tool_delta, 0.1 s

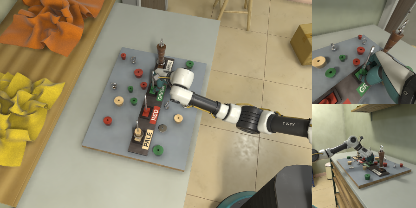R -10 1097 750, -39 91 -10, -25 0 97, 10, tips 15 29 124, 15 64 126, 7 45 63, -10 43 56, -22 41 51. Base. Camera 1162, 0 86 52, 100 0 0

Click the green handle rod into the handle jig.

R500500498500500500499t500501500i500500500m500499503r500498502l501499501 B500500500
